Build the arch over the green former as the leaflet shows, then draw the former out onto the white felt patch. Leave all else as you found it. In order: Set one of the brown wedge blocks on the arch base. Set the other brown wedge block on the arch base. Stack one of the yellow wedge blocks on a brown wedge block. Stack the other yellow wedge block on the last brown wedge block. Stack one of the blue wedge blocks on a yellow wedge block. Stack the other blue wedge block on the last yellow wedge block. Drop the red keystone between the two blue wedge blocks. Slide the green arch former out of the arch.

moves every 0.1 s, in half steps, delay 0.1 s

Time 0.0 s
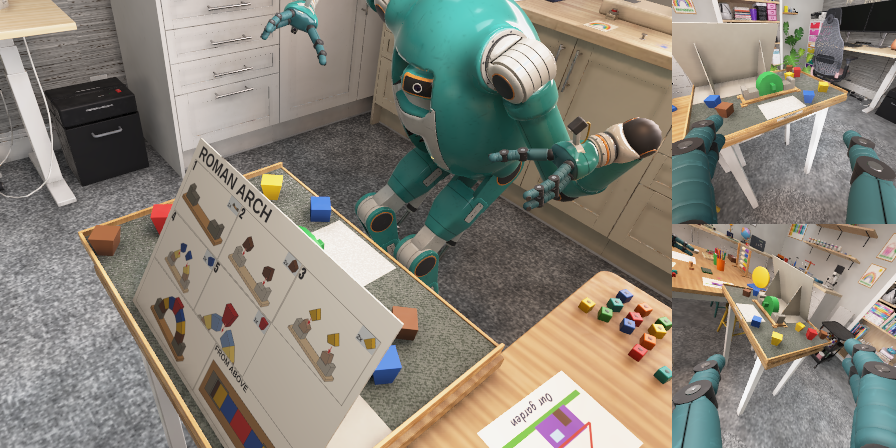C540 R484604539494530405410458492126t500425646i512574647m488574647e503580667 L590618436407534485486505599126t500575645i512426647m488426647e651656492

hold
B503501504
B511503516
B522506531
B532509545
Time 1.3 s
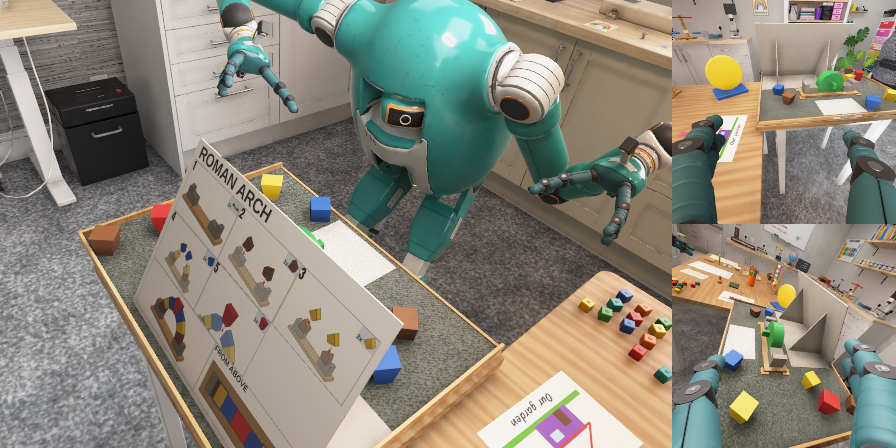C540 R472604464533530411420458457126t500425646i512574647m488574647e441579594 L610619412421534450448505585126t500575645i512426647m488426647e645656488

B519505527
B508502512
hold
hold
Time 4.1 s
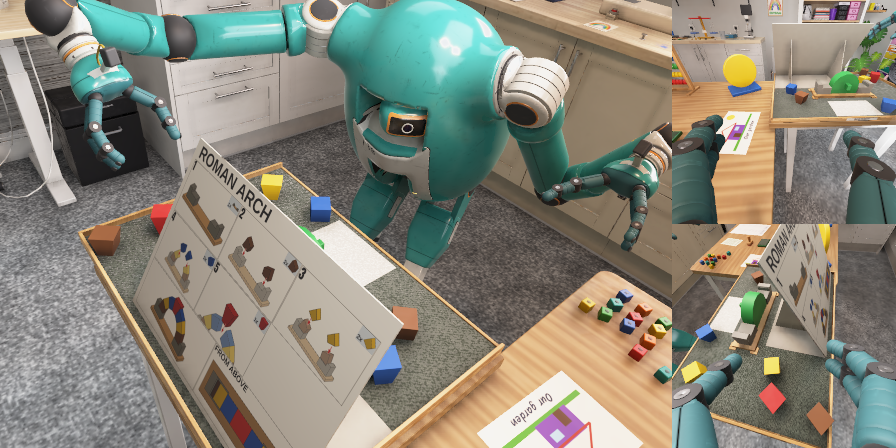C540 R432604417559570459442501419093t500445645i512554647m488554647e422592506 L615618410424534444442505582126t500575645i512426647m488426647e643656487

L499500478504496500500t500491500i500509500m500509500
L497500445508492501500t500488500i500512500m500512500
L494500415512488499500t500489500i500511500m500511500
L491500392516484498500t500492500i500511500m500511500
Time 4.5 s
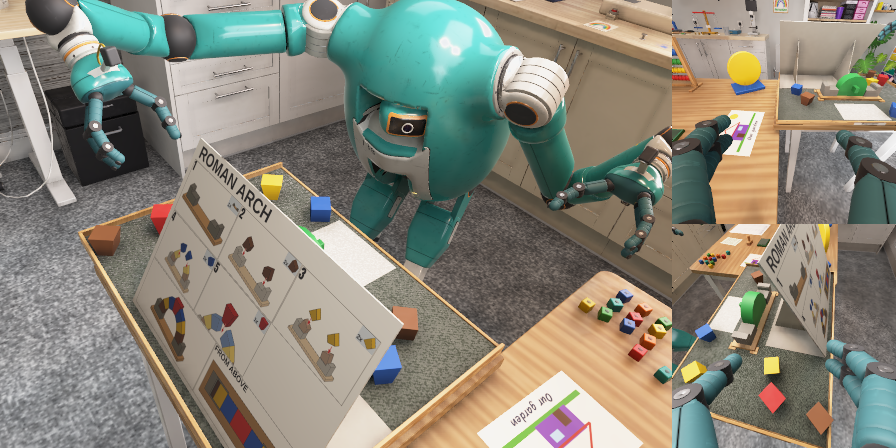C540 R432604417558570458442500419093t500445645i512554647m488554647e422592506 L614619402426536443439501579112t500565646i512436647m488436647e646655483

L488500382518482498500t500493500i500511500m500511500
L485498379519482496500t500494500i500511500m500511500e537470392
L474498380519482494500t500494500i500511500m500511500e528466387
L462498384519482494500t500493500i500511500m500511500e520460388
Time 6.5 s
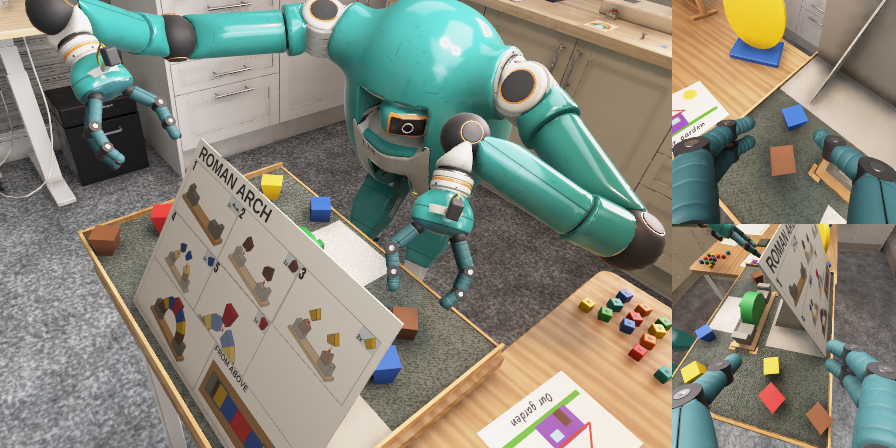C540 R432604417558570458442500419093t500445645i512554647m488554647e422592506 L540628373478572435403491522063t500541645i512460646m488460646e621613388

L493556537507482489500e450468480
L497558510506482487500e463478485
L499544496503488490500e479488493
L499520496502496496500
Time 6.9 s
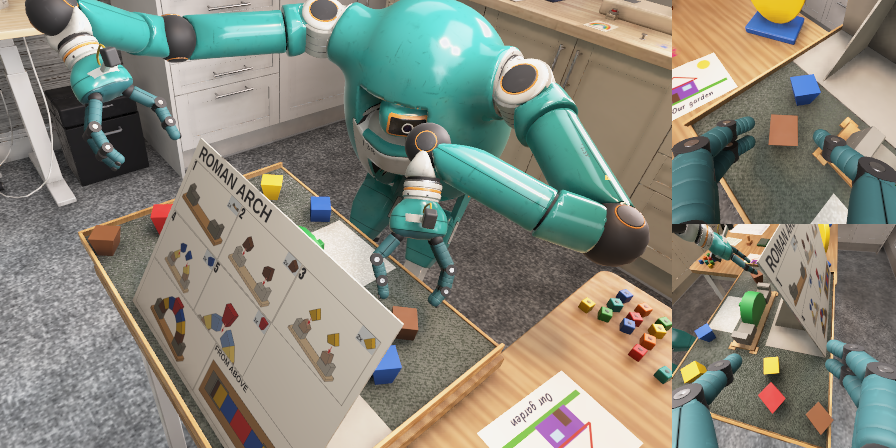C540 R432604417558570458442500419093t500445645i512554647m488554647e422592506 L539640380494576435400500508063t500541645i512460646m488460646e609607384

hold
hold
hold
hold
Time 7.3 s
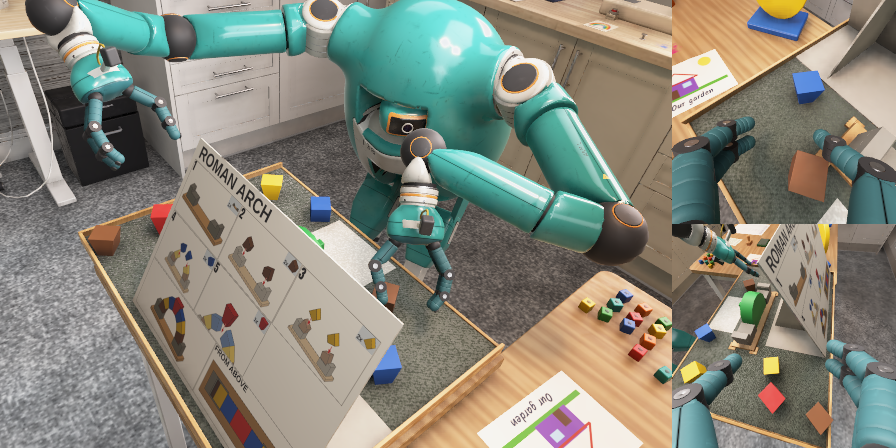C540 R432604417558570458442500419093t500445645i512554647m488554647e422592506 L539641379495576436400500507063t500541645i512460646m488460646e609607383

L498496504502502500500
L490478519512510497500e493468493
L482460534525518495500e494436487
L479464544533522494500e495430489
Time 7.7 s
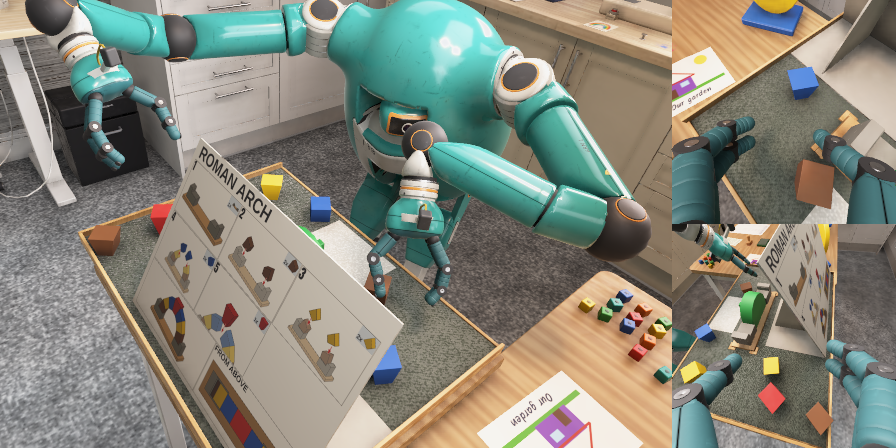C540 R432604417558570458442500419093t500445645i512554647m488554647e422592506 L538638382493580441401501513063t500541645i512460646m488460646e608604383

L476482545537522494500e497444494
L480508530533520496500e504472499
L489524511525516497500
L496522503514510498500
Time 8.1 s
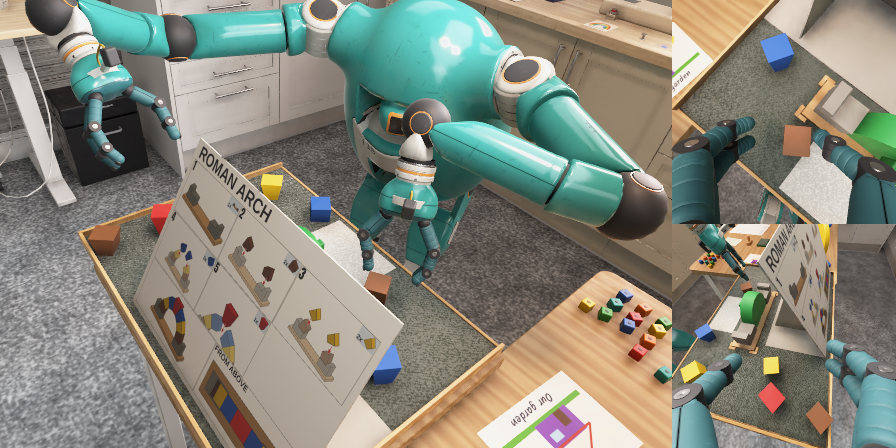C540 R432604417558570458442500419093t500445645i512554647m488554647e422592506 L534637390490592463404501528063t500541645i512460646m488460646e607593381

hold
L500500500502500500500
hold
hold
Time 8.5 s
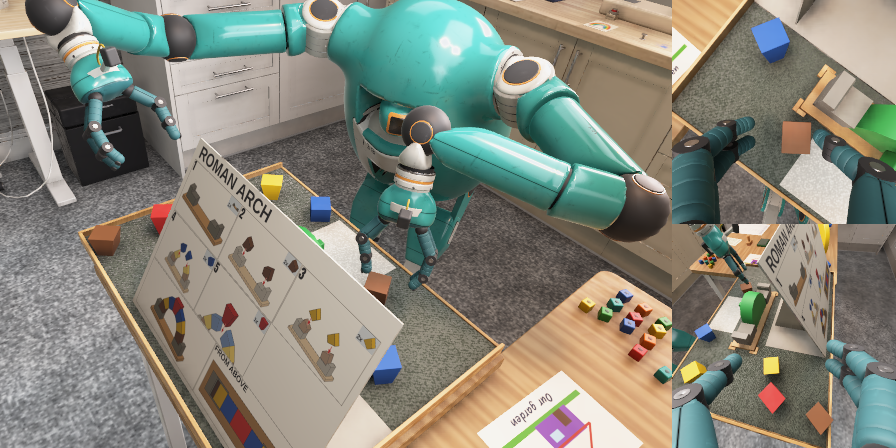C540 R432604417558570458442500419093t500445645i512554647m488554647e422592506 L533639391489594468405500531063t500541645i512460646m488460646e608593381

L492488515
L484482530e468486494
L482496528e466482496
L488516517e480496498
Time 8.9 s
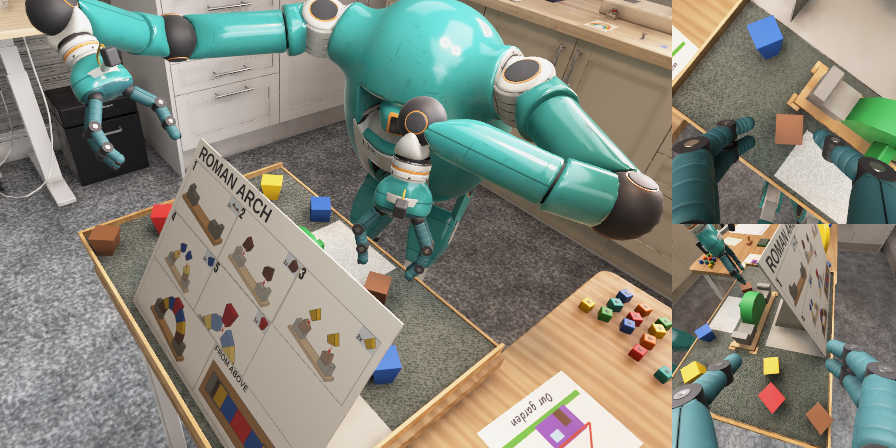C540 R432604417558570458442500419093t500445645i512554647m488554647e422592506 L531637395489594467405500531063t500541645i512460646m488460646e605592381

L495516507
hold
hold
hold
L500520498t500496500i500504500m500504500
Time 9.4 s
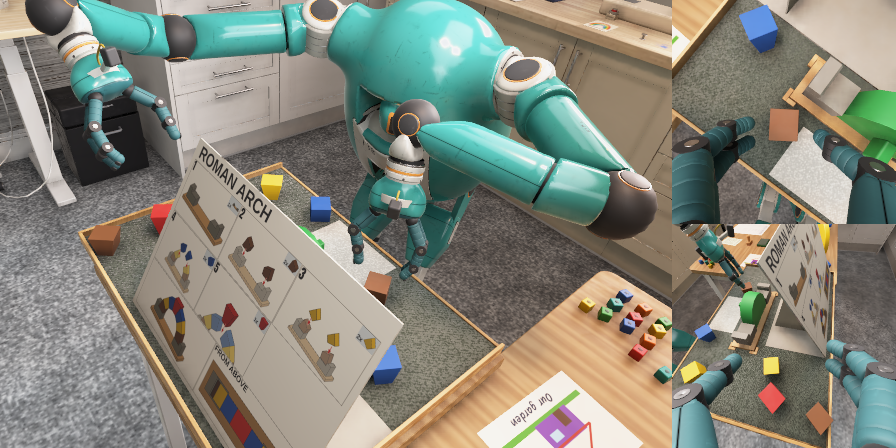C540 R432604417558570458442500419093t500445645i512554647m488554647e422592506 L530639396489594467405500531063t500541645i512460646m488460646e603592381

L499540494t500495500i500505500m500505500
L499546492498500500500t500495500
L499540494t500495500i500505500m500505500
L499530496t500495500i500505500m500505500
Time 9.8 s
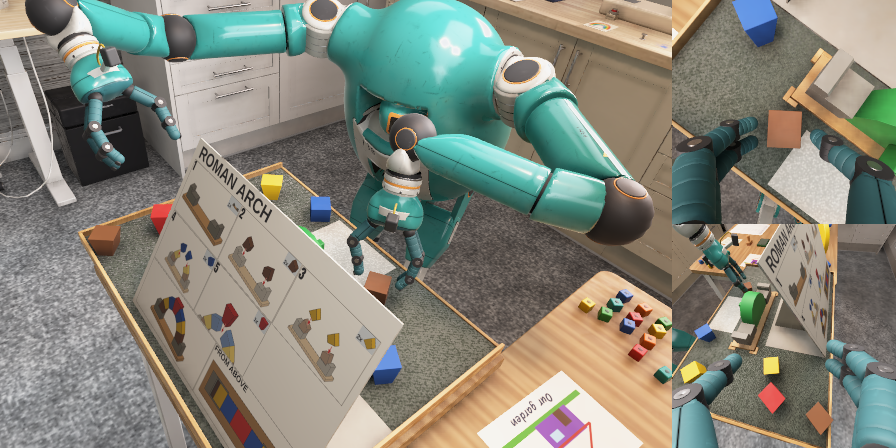C540 R432604417558570458442500419093t500445645i512554647m488554647e422592506 L530646395490594467405500531056t500537645i512464646m488464646e603596381

L499522496t500495500i500505500m500505500
Lt500495500i500505500m500505500
L500504500t500495500i500505500m500505500
Lt500495500i500505500m500505500
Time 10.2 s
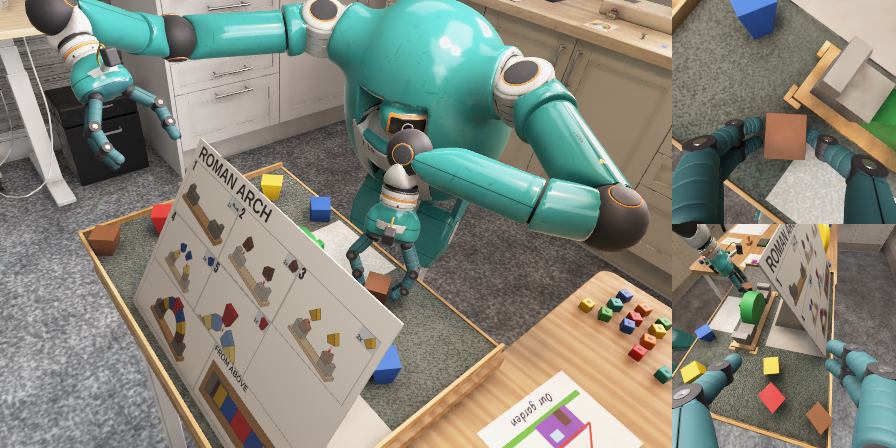C540 R432604417558570458442500419093t500445645i512554647m488554647e422592506 L530651394490594467405500531045t500531645i512469646m488469646e604598381

Lt500495500i500505500m500505500
Lt500499500i500505500m500505500
Lt500497499i500502499m500502499
L500498500t500491497i500506498m500506498
L500486500504498502500t500485495i500509497m500509497
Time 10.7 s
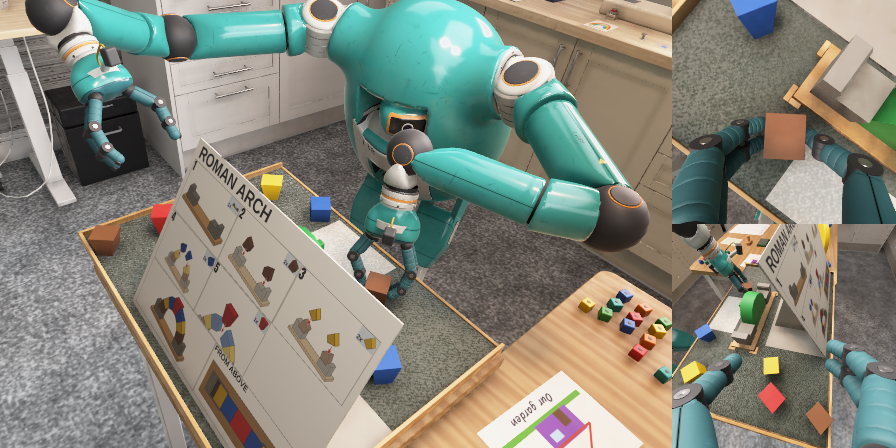C540 R432604417558570458442500419093t500445645i512554647m488554647e422592506 L530651394490594467405500531037t500528645i512474647m488474647e604598381

L500472500507494505500t500484495i500511497m500511497
L498468498517488510500t500485496
L499470496526482515500
L497470494536476521500
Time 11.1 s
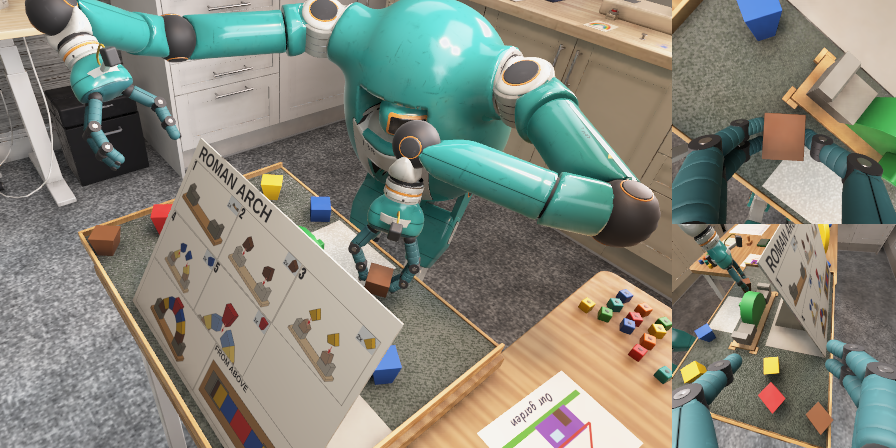C540 R432604417558570458442500419093t500445645i512554647m488554647e422592506 L530645394486596475403492524035t500526645i512474646m488474646e606596381

L495466493542474521500
L489460493546476520500
L483458492548476520500
L477460489548478518500
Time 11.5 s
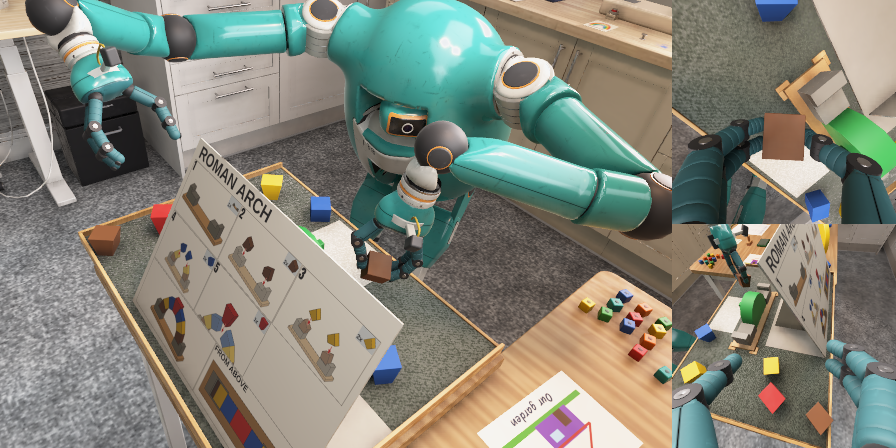C540 R432604417558570458442500419093t500445645i512554647m488554647e422592506 L527638394475597503403475500035t500526645i512474646m488474646e615593383

L473460487549480514500
L467464486551480510500
L462470483551480508500
L460480481552478506500
